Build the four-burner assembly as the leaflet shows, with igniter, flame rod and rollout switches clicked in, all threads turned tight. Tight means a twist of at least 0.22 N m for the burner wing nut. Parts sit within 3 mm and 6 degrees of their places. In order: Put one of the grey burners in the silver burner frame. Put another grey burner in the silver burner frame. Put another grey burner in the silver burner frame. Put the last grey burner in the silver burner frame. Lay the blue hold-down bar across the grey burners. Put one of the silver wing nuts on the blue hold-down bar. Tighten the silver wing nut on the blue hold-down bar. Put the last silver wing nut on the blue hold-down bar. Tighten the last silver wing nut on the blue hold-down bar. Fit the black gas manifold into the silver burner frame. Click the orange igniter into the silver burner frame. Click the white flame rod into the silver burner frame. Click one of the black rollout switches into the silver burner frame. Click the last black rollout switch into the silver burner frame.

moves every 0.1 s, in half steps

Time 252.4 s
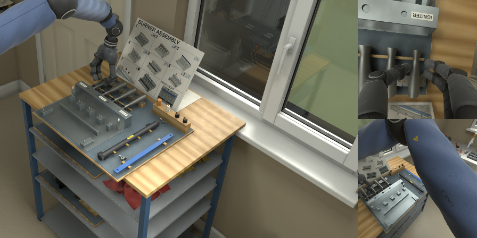C538 R445793679482598490424493565033t500471676i515527678m485527678e420657590

R497526499t500506499i500495499m500495499
R496522497t500502500i500498500m500498500
R498510496t500507498i500494498m500494498
Rt500499501i500500501m500501500
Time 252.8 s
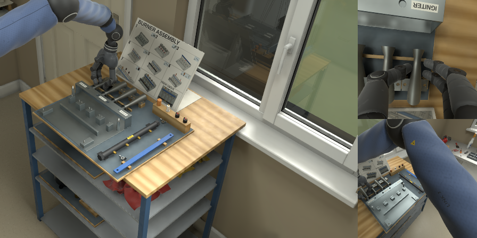C538 R445797680482598490424492565026t500476676i515524678m485524678e421659591

R499502498t500503501i500501500m500496500
Rt500497501
hold
Rm500496501
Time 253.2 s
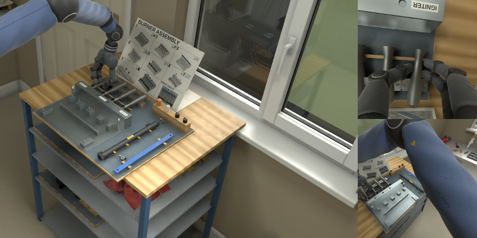C538 R445797680482598490424492565022t500477676i515524677m485520678e421660592

Rm500496500
Rm500495500
Rm500495500
Rm500495500
Rm500494500
hold
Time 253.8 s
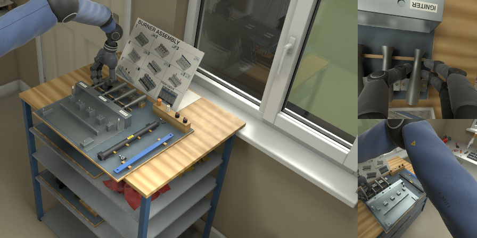C538 R445797680482598491424492564023t500475676i515525678m485517679e421660591

Rm500493499
Rm500493499
Rm500492499
hold
Rm500492499
Rm500491498
hold
Rt500504499i500497500m500492497
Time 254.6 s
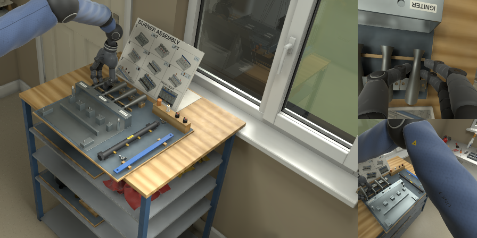C538 R445797680481598491424491564024t500474676i515525678m485516680e421660591

Rt500515495i500489497m500484493
Rt500525490i500481494m500476489
Rt500525489i500482493m500473488
Ri500481492m500471487
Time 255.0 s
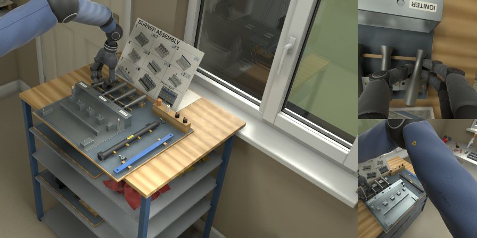C538 R445797680481598491424491564015t500480675i515521677m485515679e421660591

Rt500522490i500480492
hold
hold
R503480492
R501458488
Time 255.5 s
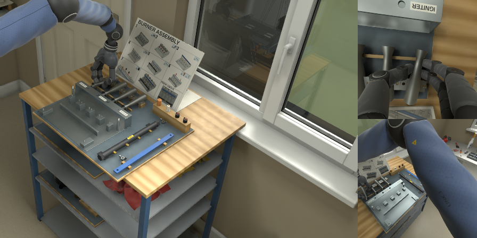C538 R445795680481598491424492565014t500480675i515519676m485515679e421659590

R488436477
R475428463t500518493i500487495m500475489
R470432453t500516494i500489496m500477490
R466444446t500519492i500486495m500474489
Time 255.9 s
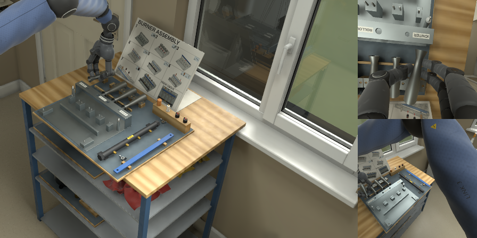C538 R441782672482598491424492565015t500479675i515519676m485515679e422650581

R461464437t500522490i500484494m500473487
R456480430t500523489i500483493m500472486e516480443
R449492416e503462443
R441494409e483438448
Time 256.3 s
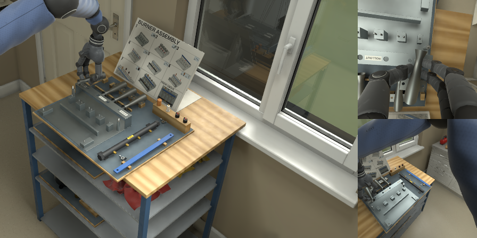C538 R432779659482598491424492565014t500480675i515519676m485514679e425643566

R437494402e484440445
R435494398e502464432
R444500407e514488435
R456508426e514500453
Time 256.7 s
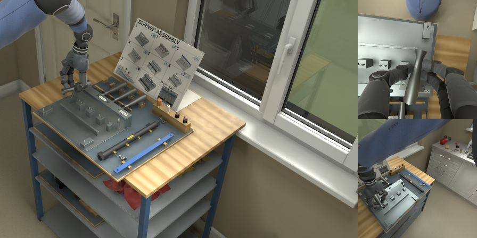C538 R418779637482598491424492565014t500480675i515519676m485514679e424633550

R469520451
R483530475
R491536491
R496538497
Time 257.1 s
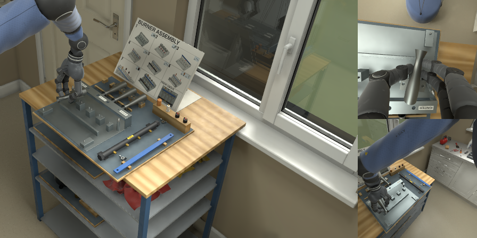C538 R415785633482598490424492565014t500480675i515519676m485514679e427635547

R498528496
R498510496
hold
hold
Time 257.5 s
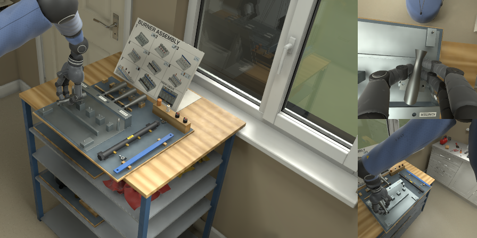C538 R415789632482598490424492565014t500480675i515519676m485514679e428638548

hold
hold
hold
hold
R497498499
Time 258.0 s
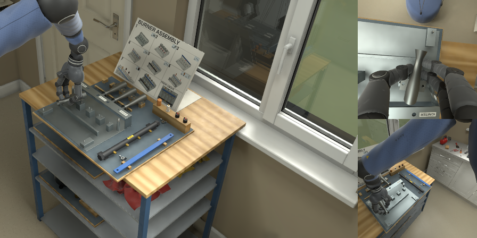C538 R415789632482598490424492565014t500480675i515519676m485514679e428638548

hold
hold
R499496498
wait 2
R498496496505490502500
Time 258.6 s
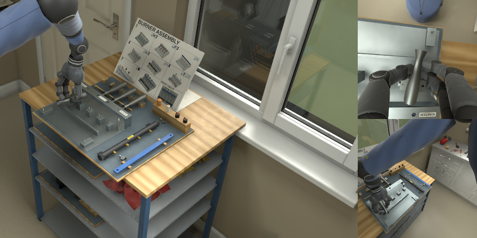C538 R415790633482598490424492565014t500480675i515519676m485514679e428638549

R498498496511482504500
R498502496511482504500
R498506496508486503500
R499510498505492502500
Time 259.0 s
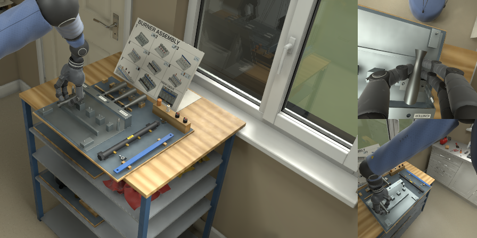C538 R415791632480598495417486553014t500480675i515519676m485514679e429639546

R499512498
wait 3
Rt500517493i500488495m500478490
Rt500506498i500496499m500492497
Rt500499500i500501500m500501500
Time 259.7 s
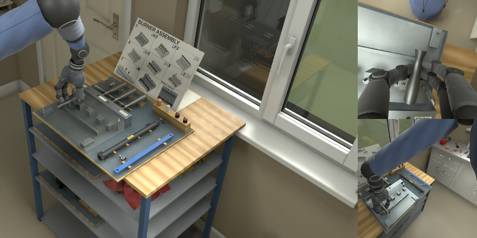C538 R415793632479598495417485553015t500479675i515519676m485514679e430640545

Rt500498500i500502500m500502500
Rt500497500i500503500m500503500
Ri500503500
R497494499
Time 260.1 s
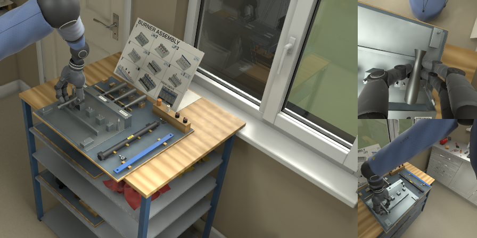C538 R415793632480598495417485553021t500475675i515521676m485518680e430640545

R496480497t500495500i500509501m500510499e493490504
R499460498t500496501i500507502m500510499
R511446508i500504502
R525446523497502499500
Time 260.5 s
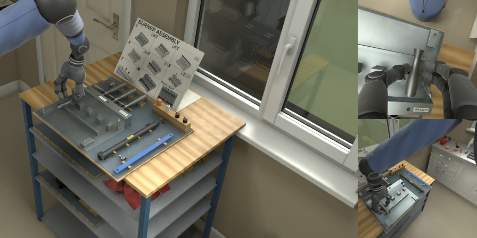C538 R416786633480598495417485553034t500471676i515528678m485527679e428636544

R547456541497504499500
R567466558497506499500
R569476557496506497500
R555482546496506497500e485506559
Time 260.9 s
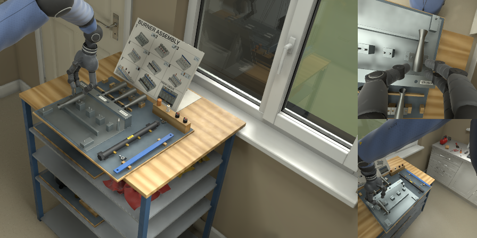C538 R429779644480598493419487557034t500471676i515527678m485528679e425635553

R551488544498506496500e486510561
R557492547498506496500
R562504552
R562516552499504498500
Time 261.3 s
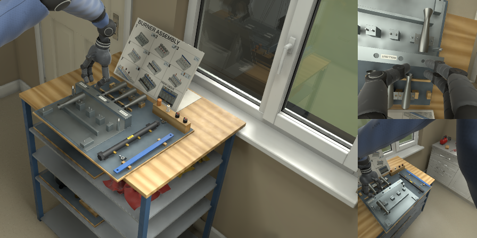C538 R441778654481598492421490560034t500471676i515527678m485528679e422637565

R563524554498506496500
R564524555498508496500
R555520546498506496500
R538512530
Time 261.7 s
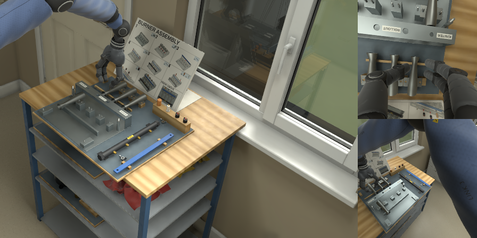C538 R455784666482598490423492564034t500471676i515527678m485528679e419646581

R519504515501502497500
hold
hold
hold
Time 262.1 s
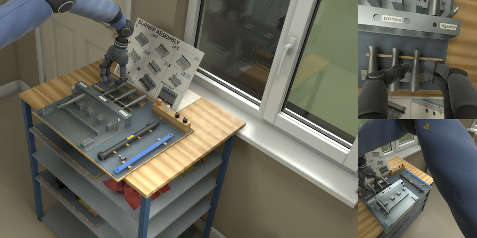C538 R458785668483598490424493565034t500471676i515527678m485528679e419647583

hold
R498514496
R500530496
R502536495
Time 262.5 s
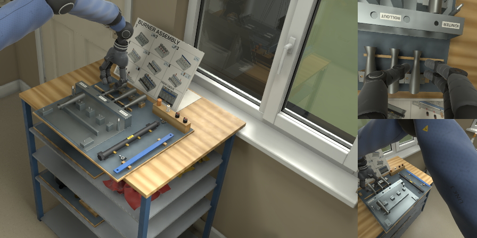C538 R458789668483598490424493565034t500471676i515527678m485528679e420649584

R500532496t500503500i500497500m500497499
R498528496t500506498i500495498m500494498
R496522497t500502500i500498500m500497500
R498512496t500507498i500494498m500494498
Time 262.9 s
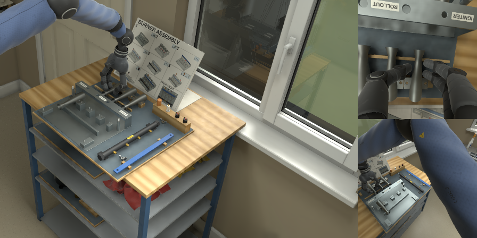C538 R458795668483598490424493564027t500475676i515524677m485524677e422653585

Rt500498501i500501501m500501501
Rt500498501i500501501
Rt500501501i500499501
Ri500496500
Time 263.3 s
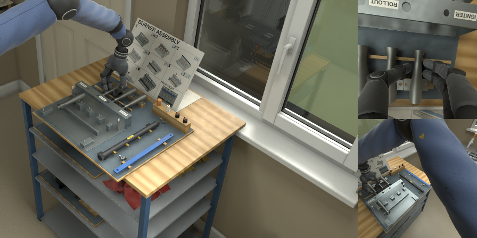C538 R458796667483598490424493564027t500475676i515524678m485524678e422654585

R496496497t500504500i500495500
Rt500504500i500495500
Rt500504500i500495500
Rt500499500i500495500
